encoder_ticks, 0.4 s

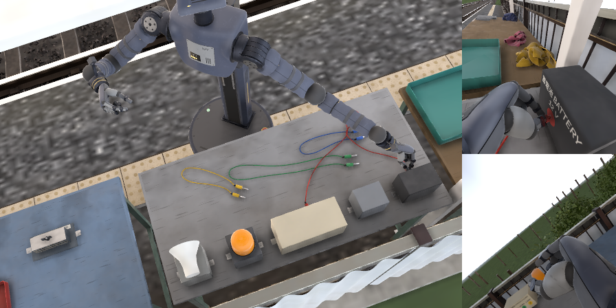R joints 34 39 -4 120 -86 53 -124, 498 -106 483, -11 99 -12, 97 13 20, 13, tips 15 27 125, 15 66 125, 6 44 74, -10 40 66, -22 39 60. L joints -10 48 69 44 4 -36 82, 150 968 57, 48 45 -75, 67 -74 -1, 0, tips 16 -43 122, 17 -53 124, 7 -45 63, -10 -43 56, -22 -42 51. Torso joints 779. Base. Camera 1069 719 1930, -34 -24 -91, -41 91 -9
2431,2490,2003,3411,1071,2652,642,13,15,27,125,15,66,125,6,44,74,-10,40,66,-22,39,60,1932,2590,2832,2552,2096,1638,2978,0,16,-43,122,17,-53,124,7,-45,63,-10,-43,56,-22,-42,51,779,0,0,2048

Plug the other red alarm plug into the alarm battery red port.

2433,2488,1999,3411,1067,2651,644,13,15,27,125,15,66,125,6,44,74,-10,40,67,-21,39,60,1902,2559,2852,2603,2111,1615,2968,0,15,-40,124,15,-59,126,6,-44,73,-10,-40,64,-21,-39,58,779,0,0,2048
